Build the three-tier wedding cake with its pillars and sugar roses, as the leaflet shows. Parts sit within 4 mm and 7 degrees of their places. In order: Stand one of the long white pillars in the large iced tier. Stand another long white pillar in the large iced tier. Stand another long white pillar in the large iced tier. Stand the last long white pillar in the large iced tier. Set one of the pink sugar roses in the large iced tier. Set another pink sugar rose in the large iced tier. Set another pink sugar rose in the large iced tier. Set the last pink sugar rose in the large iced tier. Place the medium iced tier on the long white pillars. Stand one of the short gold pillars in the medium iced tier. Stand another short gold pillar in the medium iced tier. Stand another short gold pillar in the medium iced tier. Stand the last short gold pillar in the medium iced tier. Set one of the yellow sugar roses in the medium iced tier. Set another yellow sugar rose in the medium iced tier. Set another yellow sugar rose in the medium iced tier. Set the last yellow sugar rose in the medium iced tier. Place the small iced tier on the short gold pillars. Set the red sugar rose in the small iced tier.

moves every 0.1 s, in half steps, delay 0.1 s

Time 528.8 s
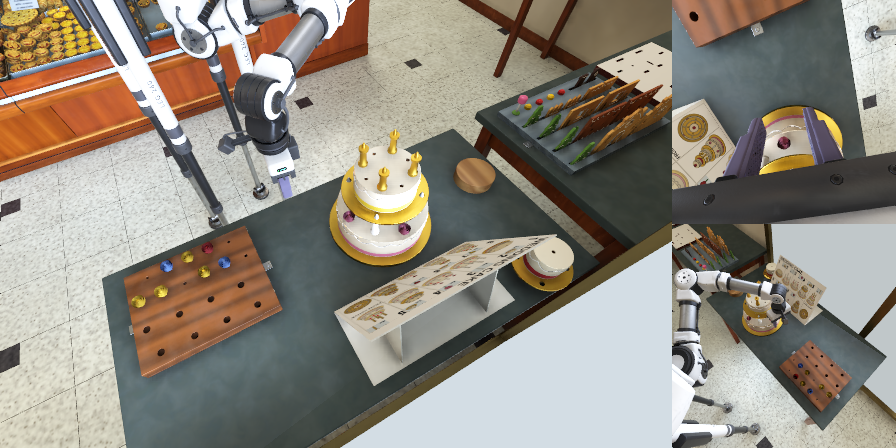C557 R467643365501600500464500593040e499576449

R409566457498488500500
R409566459498490500500
R411568457500490500500
R411568458500488500500
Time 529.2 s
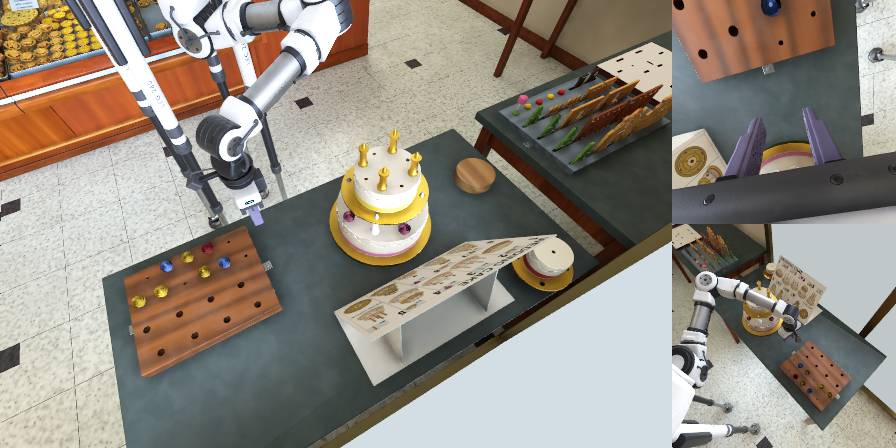C557 R448657357500600500456500590040e495581431

R411568457500488500500
R411568458498488500500
R409570459498486500500
R412570460498486500500
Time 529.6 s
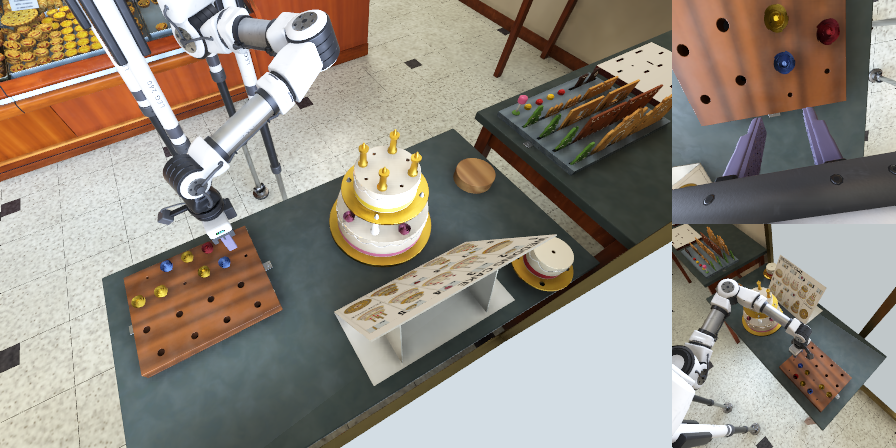C557 R430671348500600500449500586040e487589413

R416570461498488500500
R433562470
R451550477500496500500
R474528488
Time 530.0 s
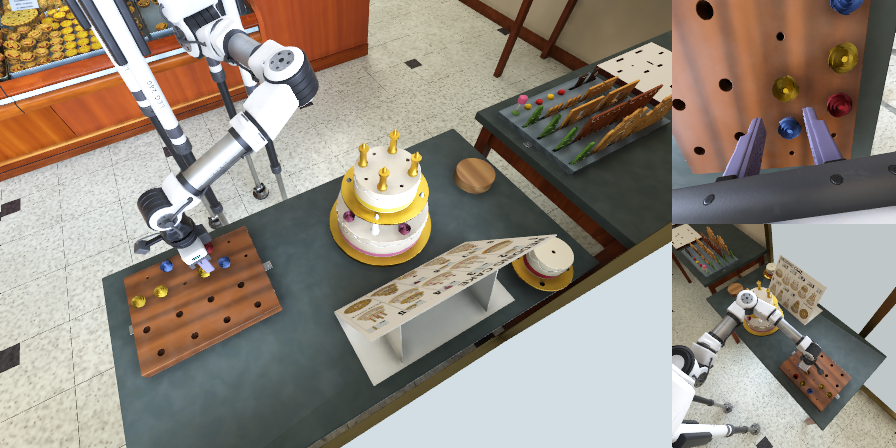C557 R413685341500600500442500582040e476598399

R491512496
hold
hold
R500516502500500500497
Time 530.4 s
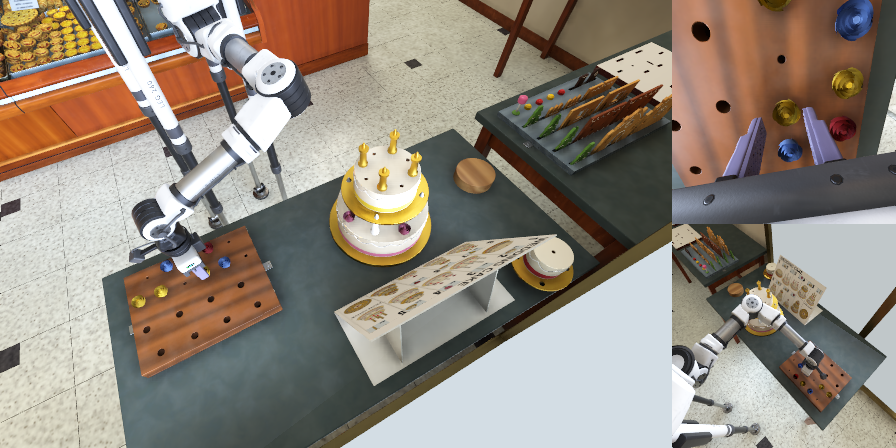C557 R410689339500600500441500581040e474601396

R499532504500500500497
R500538506
R500530502
R500516500500500498497
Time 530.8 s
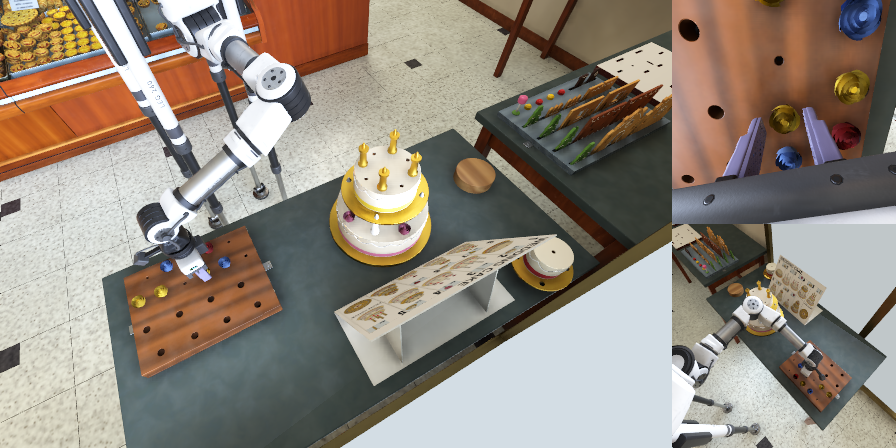C557 R410693340500600500441499581037e473603395

R500506500
R500500500500502500497
hold
R500500500500500500497
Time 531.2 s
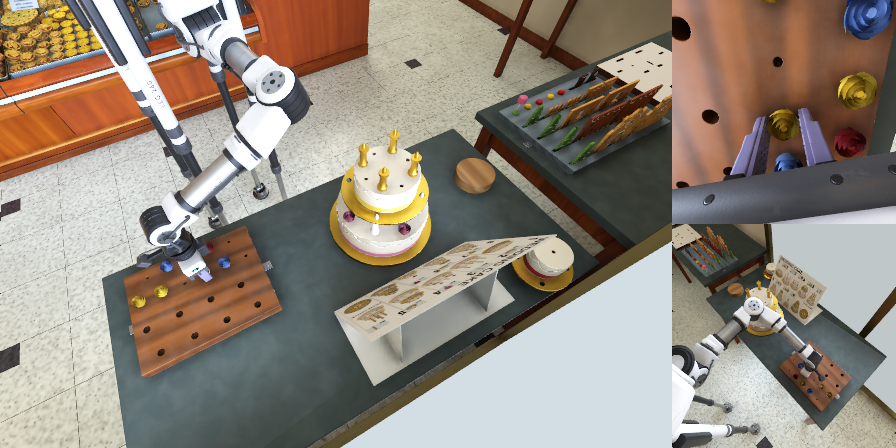C557 R410696340500600500442500581031e473604395

hold
R500500500500500500497
hold
R500500500500500500497
R500496500500500500497
R500472500500500500497
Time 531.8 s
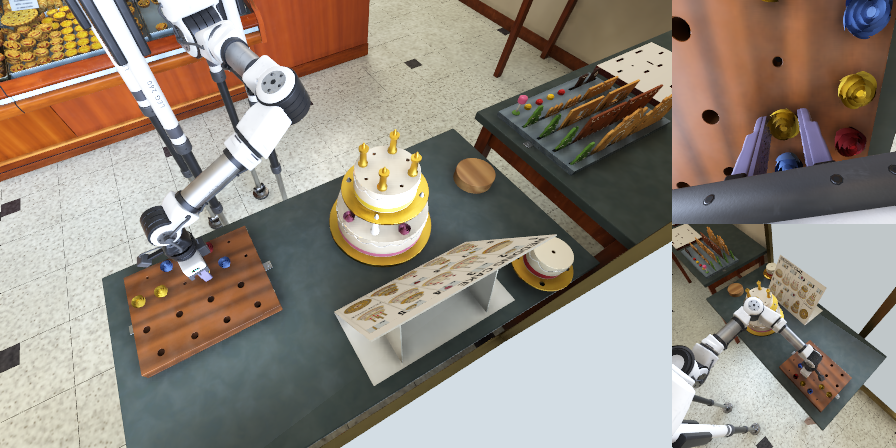C557 R410696340500600500442500581029e473604395

R500444500500498500497
R506414500498490500497
R514396505500484500497
R530388511500480500497
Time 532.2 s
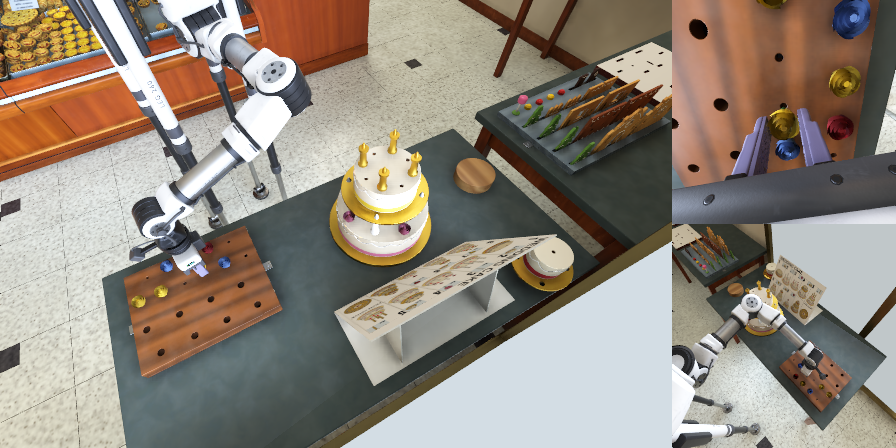C557 R410686340500600500440500580029e474599396

R541392516500478500497
R557400523500476502497
R568408526500474502497
R580420531500474500497
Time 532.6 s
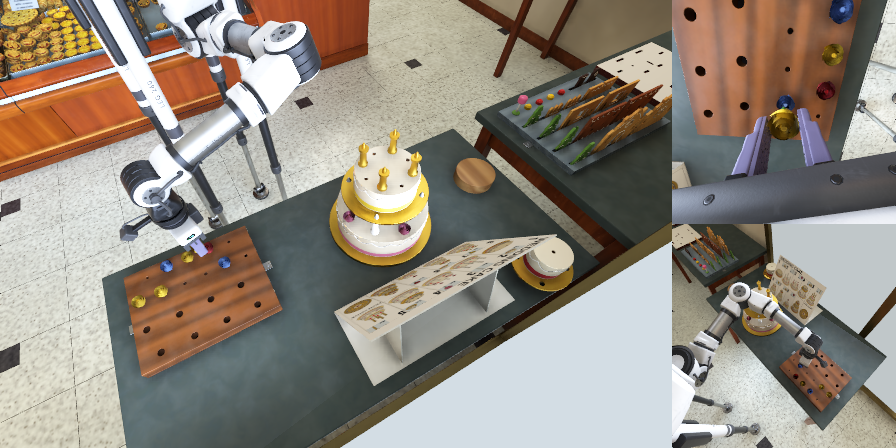C557 R418664343500600499428500570029e481586405

R586428532502474500497
R592438537502476500497
R596444538500478500497
R599450539500478500497
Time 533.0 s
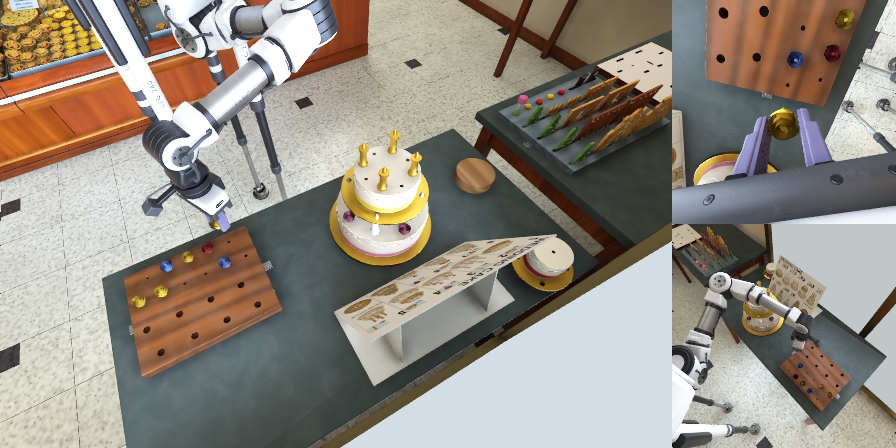C557 R435649350500600500417500556029e489577421

R602454538502478500497e537508581
R603456540502480500497e534518578
R603458540500480500497
R603458540500480500497
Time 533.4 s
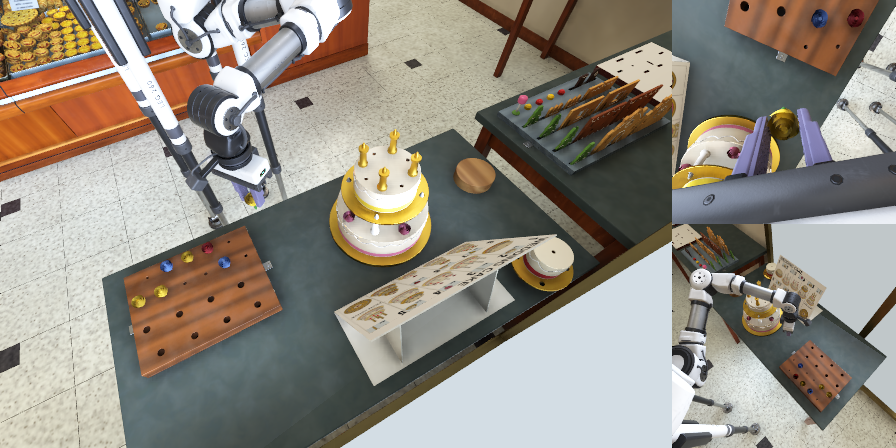C557 R456639358500600500410500543029e496577438

R601458541500478500497
R603456540502478500497
R603456540502480500497
R603456540500480500497
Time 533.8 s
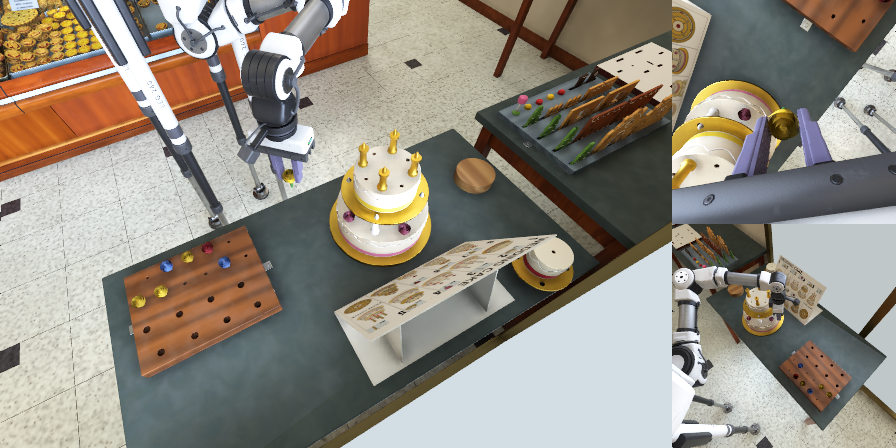C557 R476630366500600500404500529029e499574453

R601458541500480500497
R601458541500478500497
R602458538500480500497
R603460540500478500500
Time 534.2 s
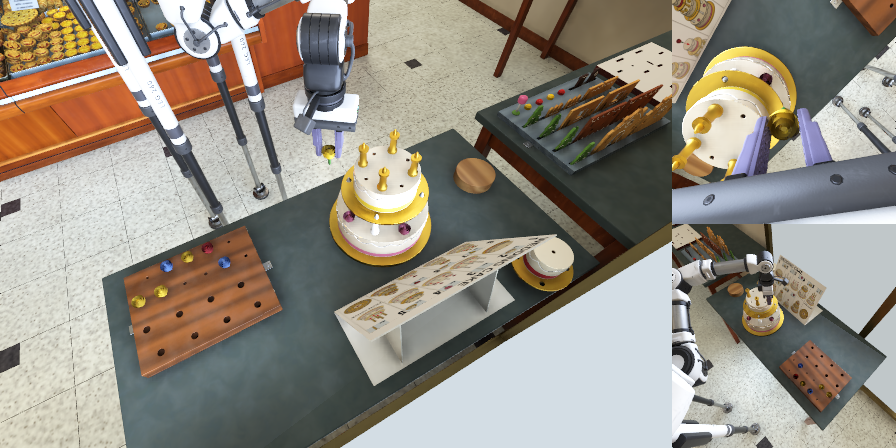C557 R497622373499600500401499515029e499572463

R603464542501478498497
R605474542501474498500
R607488541502472500500
R605514540500468500500
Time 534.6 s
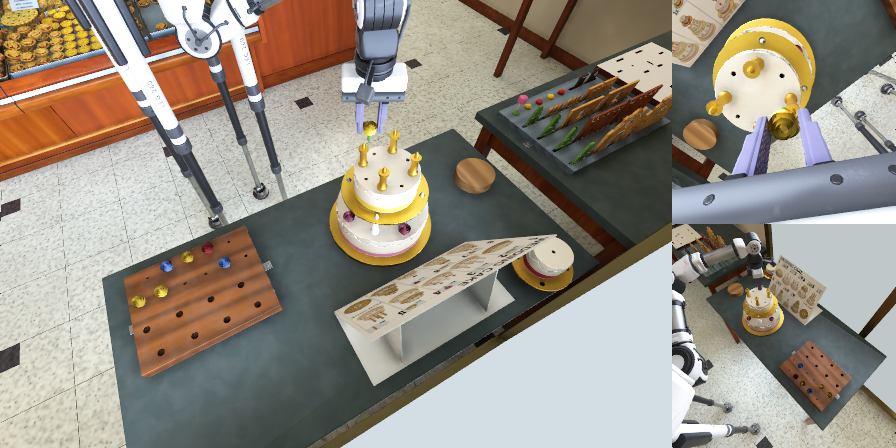C557 R518614381500600500400500499029e498570468

R596540538500466498500
R576570530500468498500
R552590520500472498500
R527590510502478500500
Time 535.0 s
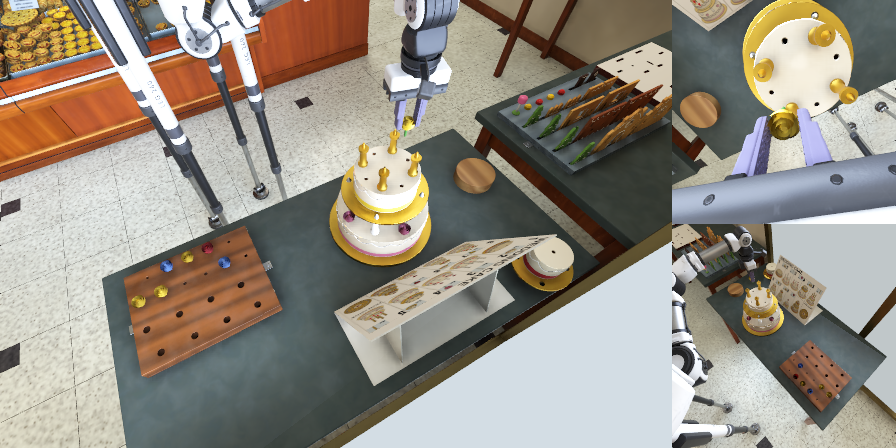C557 R538621389500600499403500476029e500575470

R511570503502484500500
R502538501
hold
R500500500498500500497
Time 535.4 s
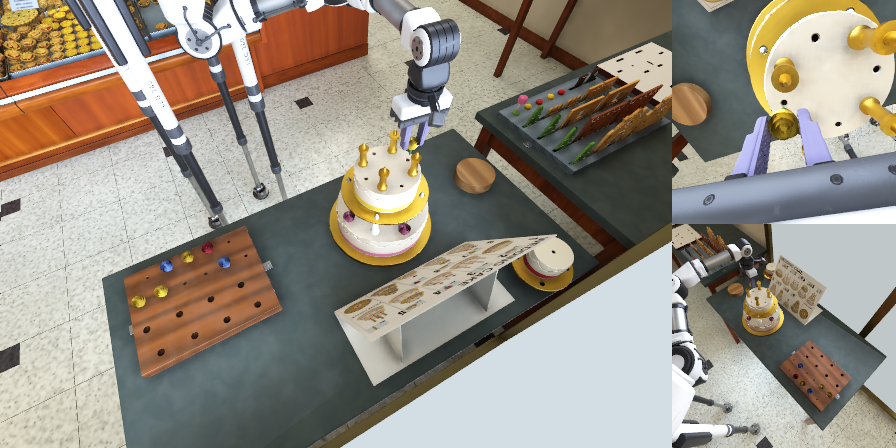C557 R542635390500600500406500465029e501581470

R500500498500500500497
R500500500500500500497
R500500500500500500497
R500498500500500500497
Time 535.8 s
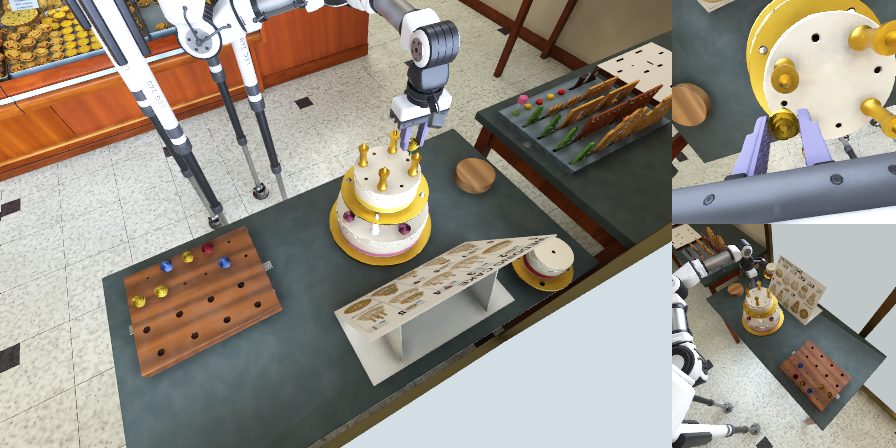C557 R542635390500600500406500465029e501581470

R500500500500500500497
R500500500500500500497
R500500500500500500497
R500500500500500500497
R500500500500500500497
R498502500500500500497
R499514502500500498497
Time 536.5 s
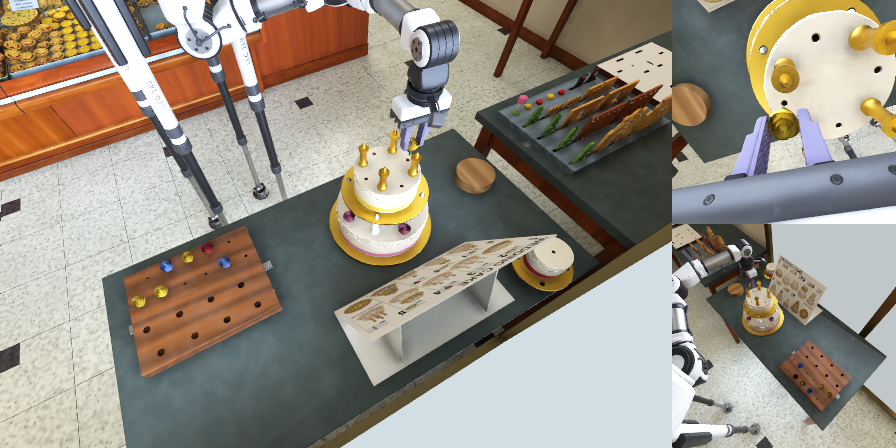C557 R542635390500600500406500465029e501581470

R497526505498500499497
R499532504498500500497
R500530502500500500497
R500528500500500500497
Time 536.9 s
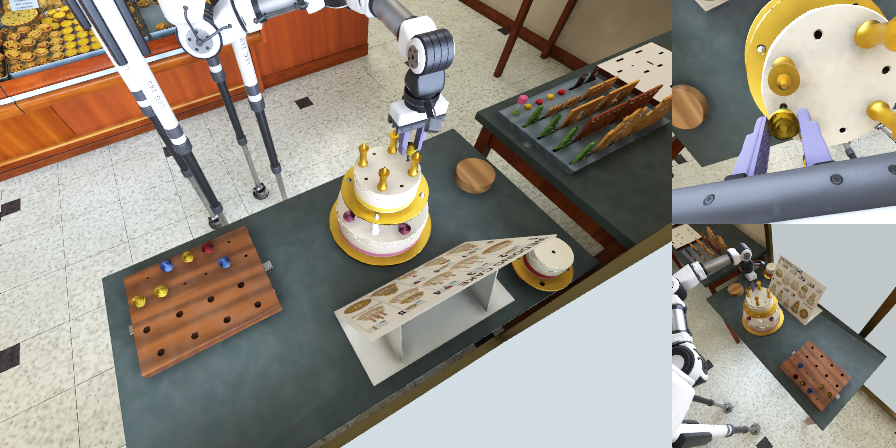C557 R541640391500600499406500465029e502583472

R498526499500500500497
R500522500
R500518498500500500511
R500512500
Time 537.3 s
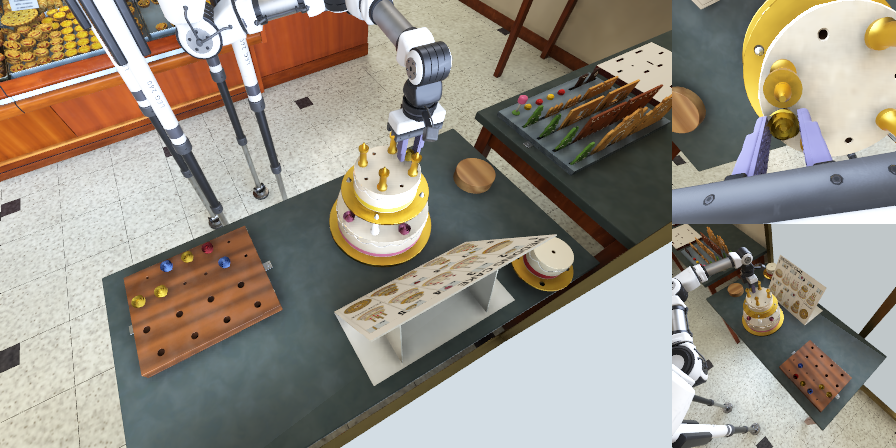C557 R541645391500600499406500465029e502586472

hold
hold
hold
hold
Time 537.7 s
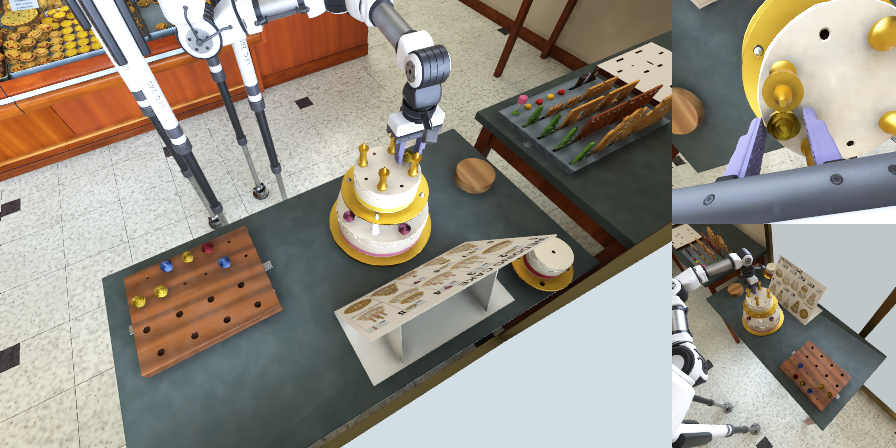C557 R541646391500600499406500465040e502586473

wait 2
R500472500500502500500
R498444499500506500500
R486414495500514500500
R471402491500522500500
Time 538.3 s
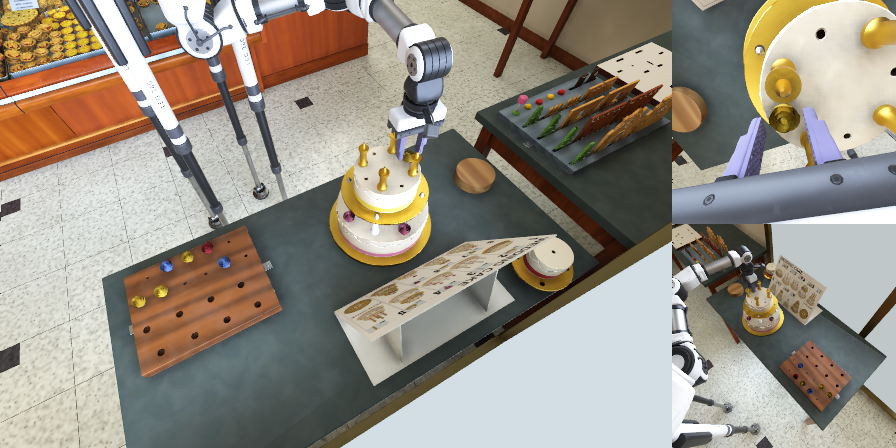C557 R541641391500600499406500466040e502584472

R446410483500528500500
R420432477500530500500
R401464474500532500500
R393488469500532500500
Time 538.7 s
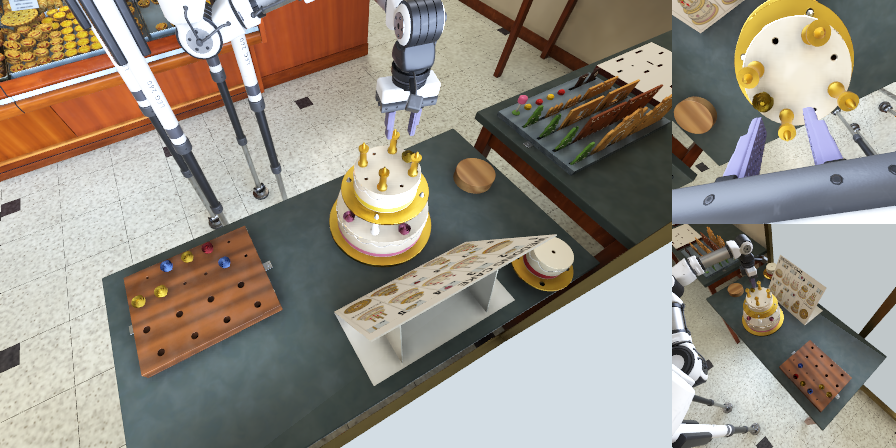C557 R531624388501600499401500484040e499575472

R391510468500528502500
R391524468500526502500
R393532469500524500500
R393536469500522500500
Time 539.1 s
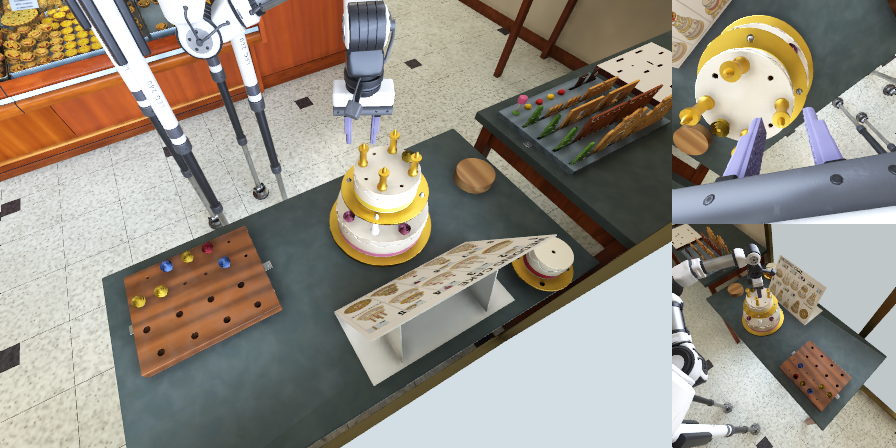C557 R509625382501600499400501504040e499573472

R395538469500520500500
R395540469500520502500
R395540469500520502500
R394540471500520502500
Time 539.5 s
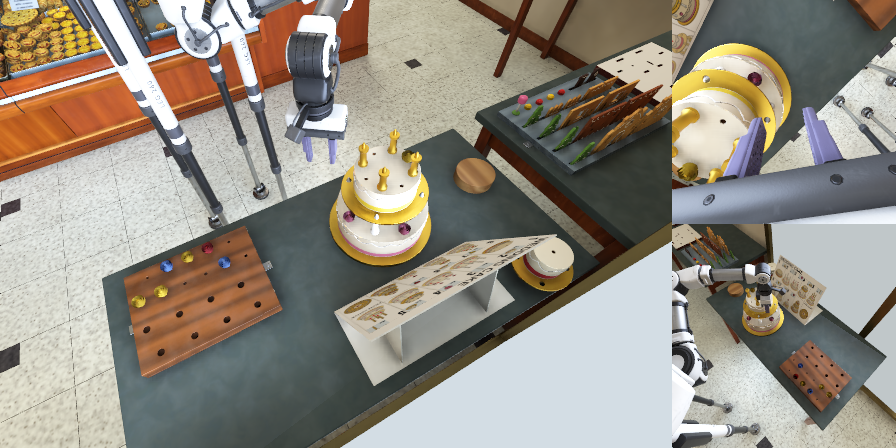C557 R487632376501600499402501519040e500575465

R394540471500520500500
R395540469500520500500
R395540467498522500500
R393540469500522500500
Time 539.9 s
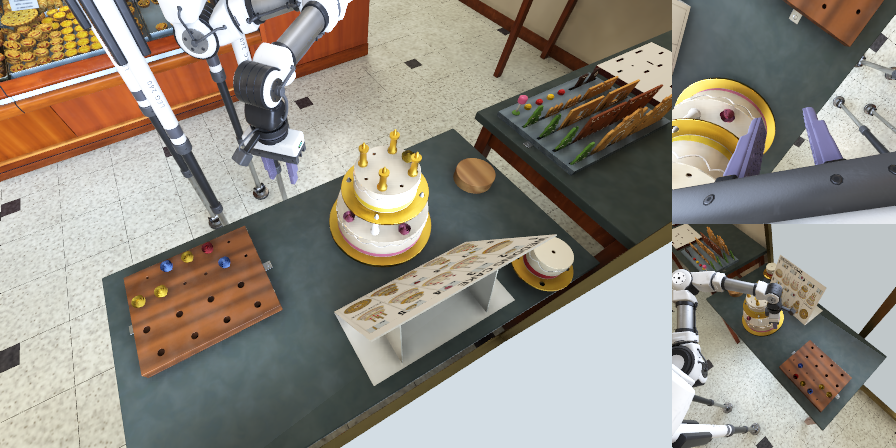C557 R466640370501600500406501533040e500576453

R394538471500520500500
R393538469500520500500
R393540469498520500500
R395542469500522500500
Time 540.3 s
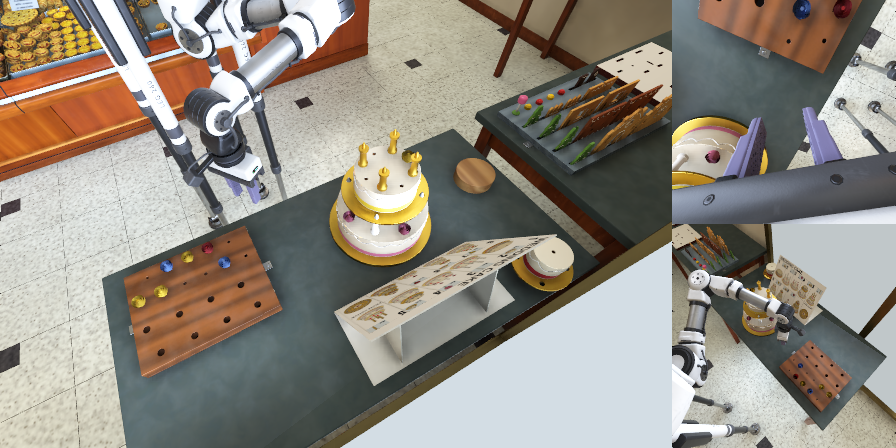C557 R444648364501600500411501546040e497579436

R396544471500522500500
R398546470500522500500
R400552472500524500500
R402558473500526502500
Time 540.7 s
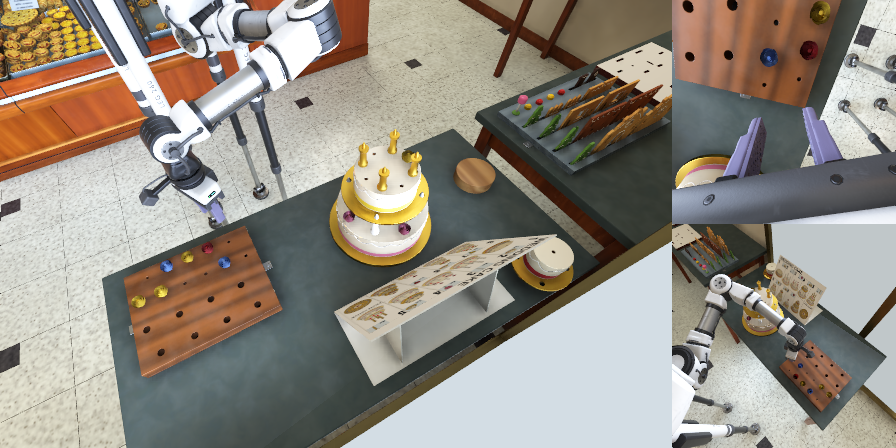C557 R423657358501600500420501559040e489583417

R409568475499526502500
R416576478498526500500
R429586481500524500500
R444594483500520500500
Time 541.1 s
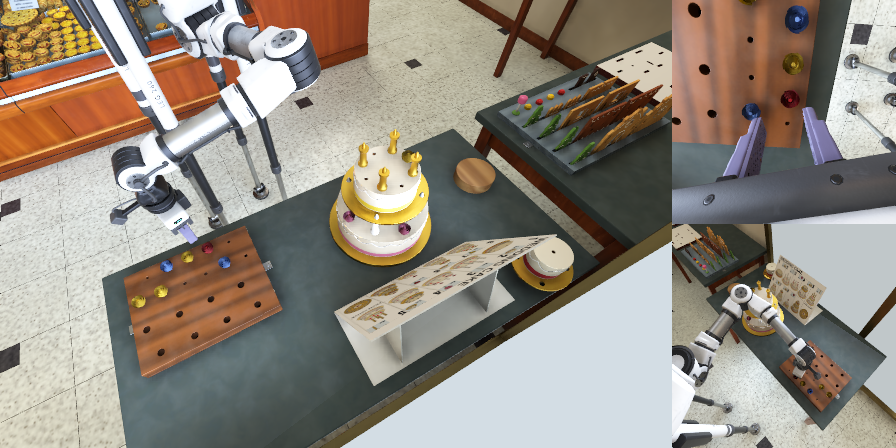C557 R404671353500600500432500573040e478591401

R467586490500516500500
R484566496498512500500
R496536499
hold
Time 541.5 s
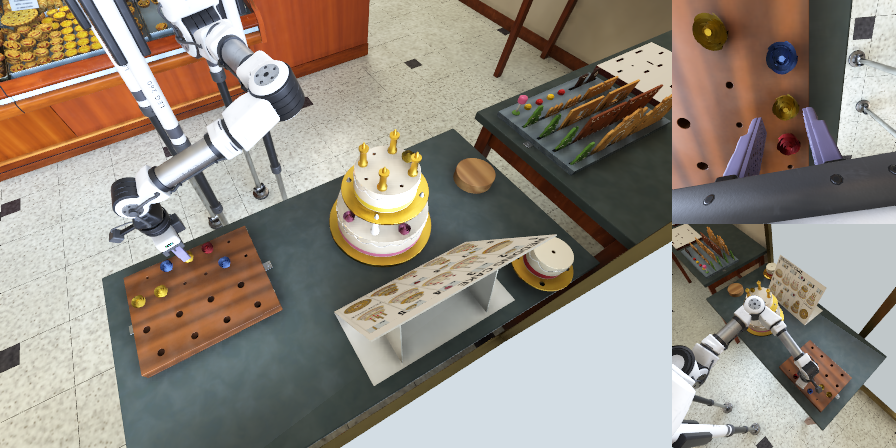C557 R396687351501600500441500581040e470601393

R500502500500500500500
hold
hold
R500514502500500500497
R499530504500500500497
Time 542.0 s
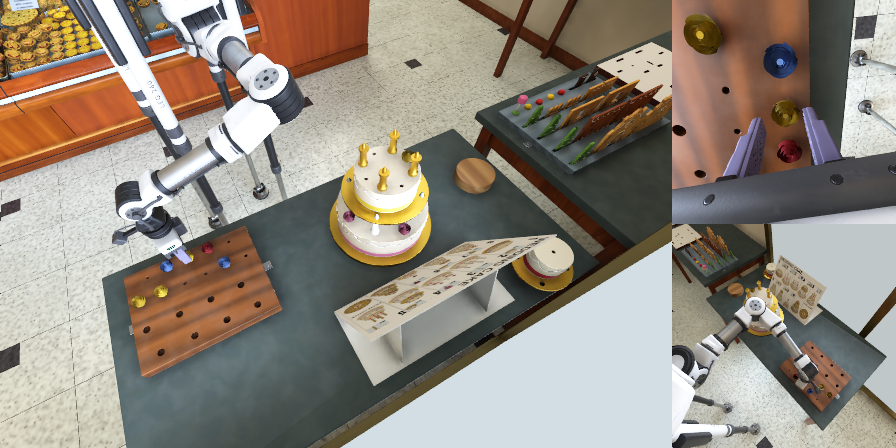C557 R396689351500600500442500581040e470602393

R499536504
R500528502
R502516500500500500497
hold
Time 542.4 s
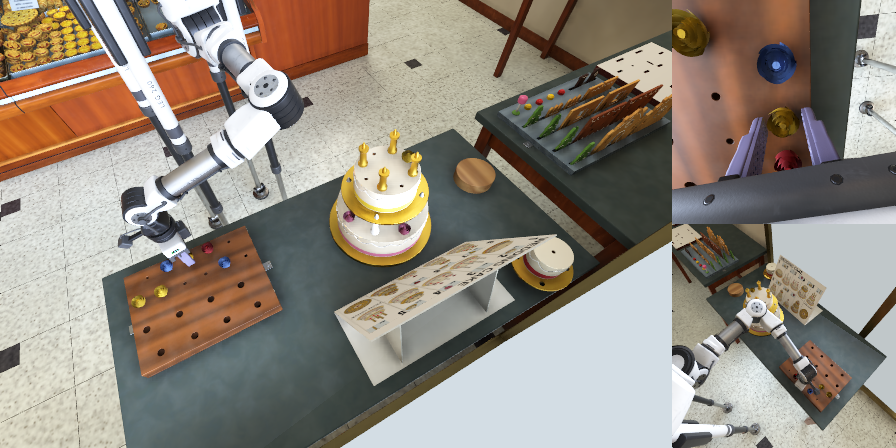C557 R396695352500600500442500581037e470605392

R500500500500500500497
hold
R500498500500500500497
hold
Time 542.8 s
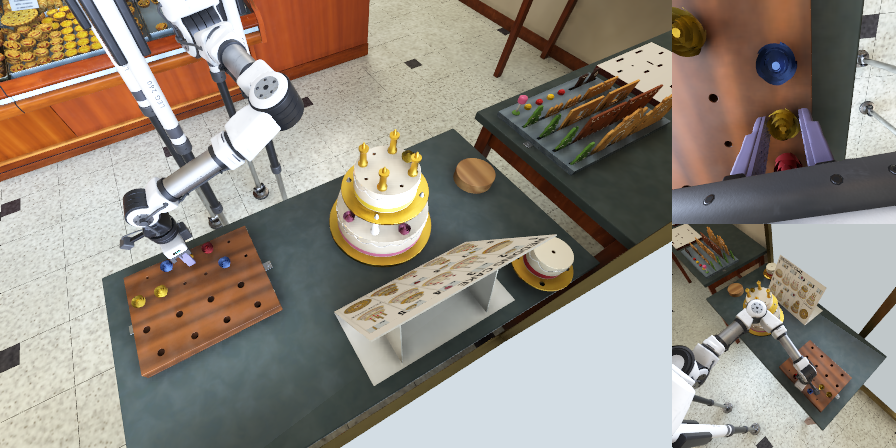C557 R396696352500600500442500581031e470605392

R500500500500500500497
hold
R500500500500500500497
R500494500500500500497
R500472498500500500497e505490503
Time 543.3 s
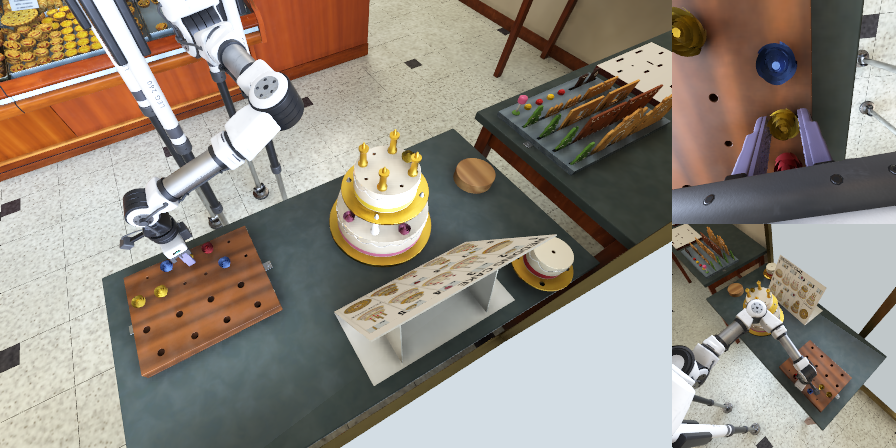C557 R396696352500600500442500581029e470605392

R500444500500500500497e510476508
R506414500500500500497
R513394501500500500497
R528388503500500500497
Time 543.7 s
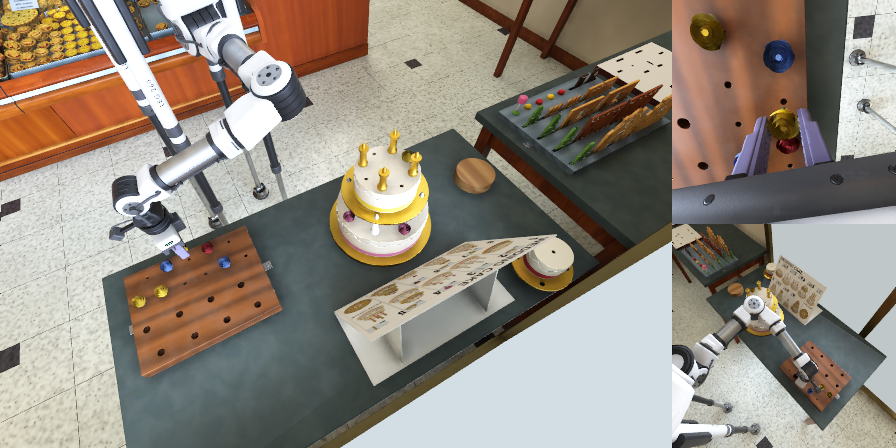C557 R397683352500600500442501581029e471600394

R541390506500500500497
R558398508500500502497
R570406509502500501497
R581414511502500500497
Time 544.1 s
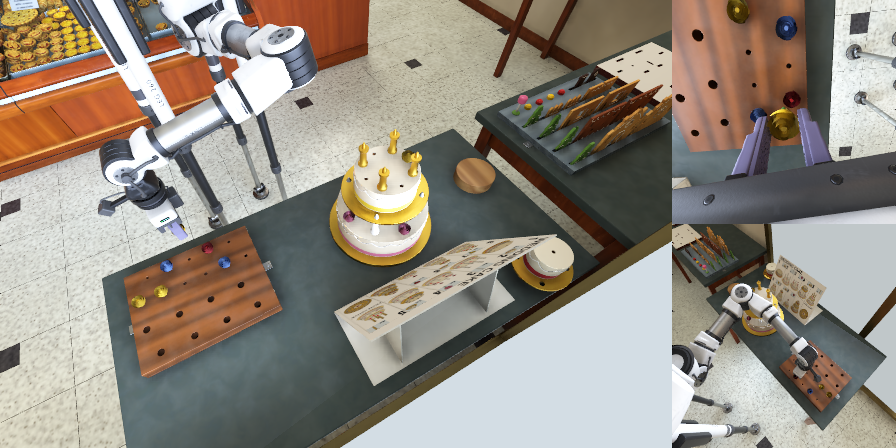C557 R406661353500600499442501581029e478588402

R587422511502500500497
R594430513500500500497
R598436514500500500497
R603442515500500500497
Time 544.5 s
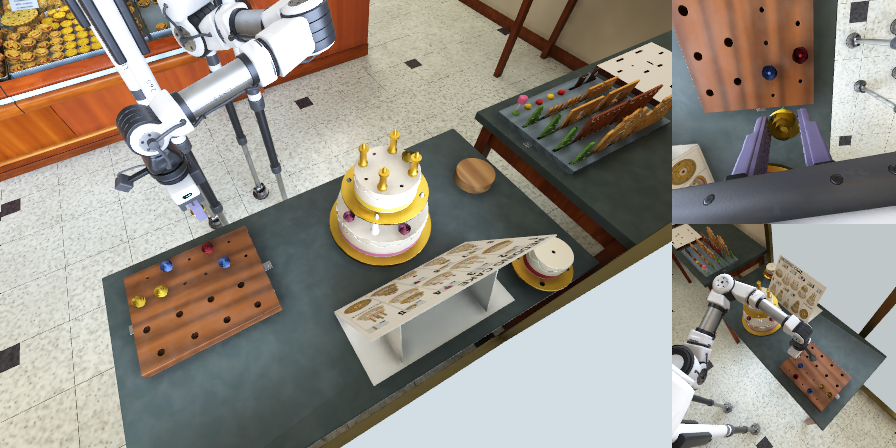C557 R424646355500600499442501581029e487580416

R605444515502500500497
R605448515502500500497e528494571
R605448515500500500497
R605450517500500500497
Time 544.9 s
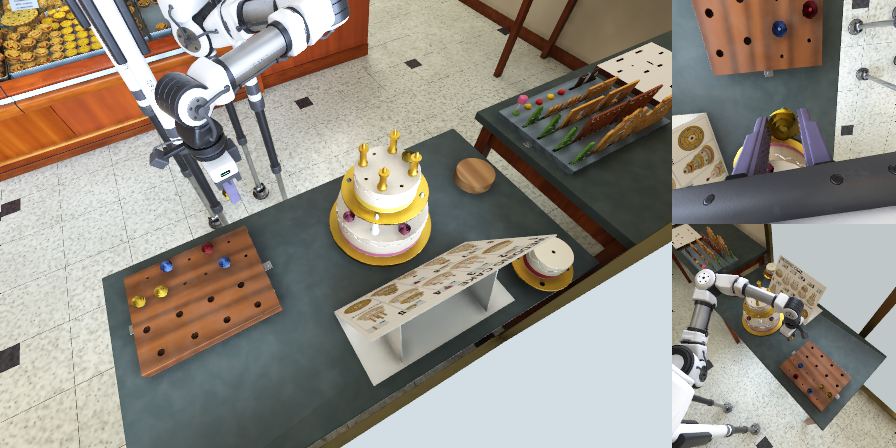C557 R445635358500600500442500581029e494577431

R607448514500500500497
R605448515502500500497
R605450515502500500497
R605450515500500500497
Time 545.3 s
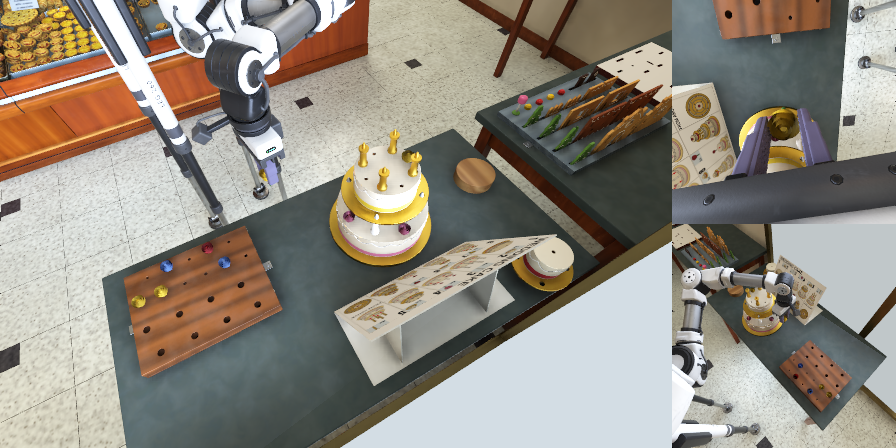C557 R466624361500600500442500582029e498575444

R607450516500500500497
R605448517500500500497
R605448515500500500497
R605450515500500500497
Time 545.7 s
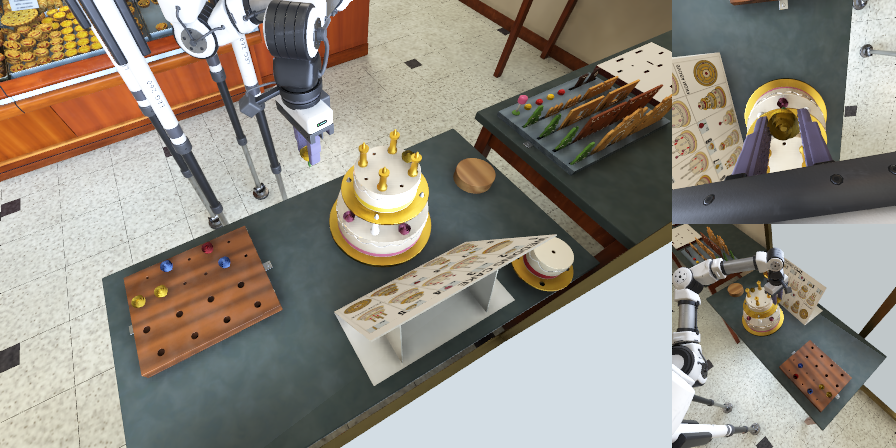C557 R491612364499600500442500582029e498573452

R607454516502498500497
R609462516501498498497
R611476515500500498500
R611500515500500500497
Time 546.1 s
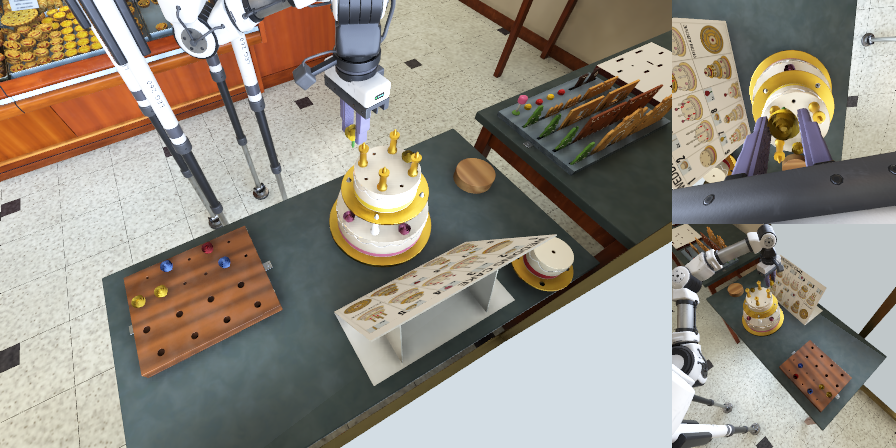C557 R510604367500600500442500581029e498572452

R607528516500500500497
R590562512500500500497
R568590510501500498497
R545608505501500498497
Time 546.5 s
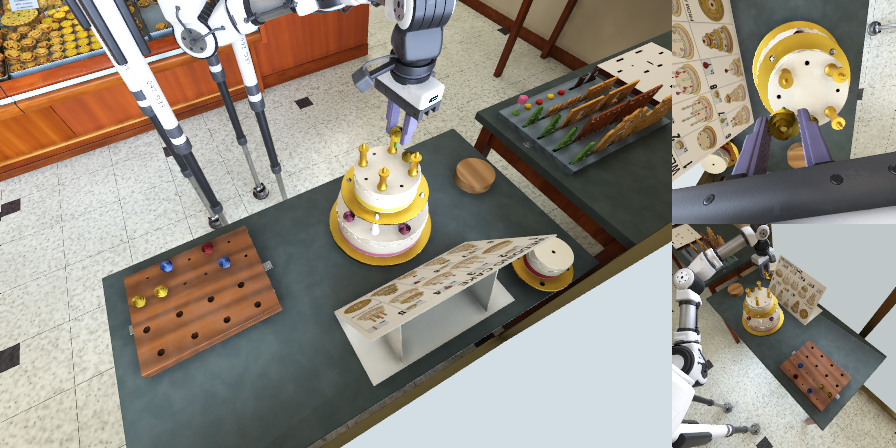C557 R530612370499600500442500581029e499575451

R528612503
R513596501
R504572501
R500538500
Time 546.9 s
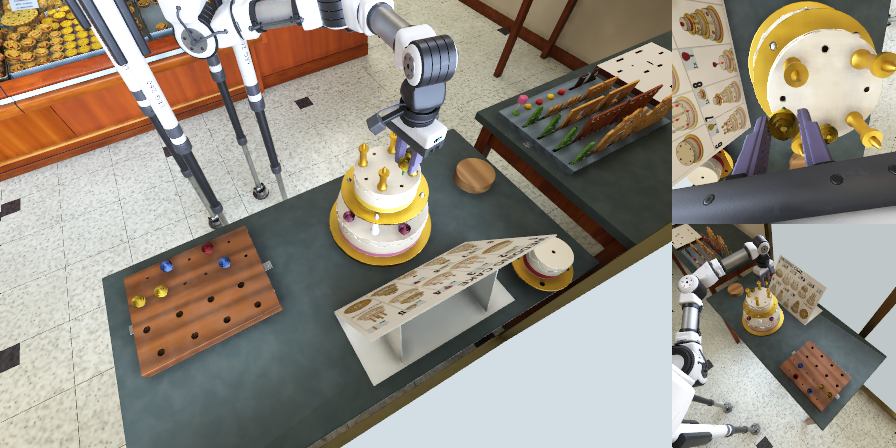C557 R536632370500600500442500581029e502586452

hold
hold
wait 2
R502512500499500496500
R504526501499500494500
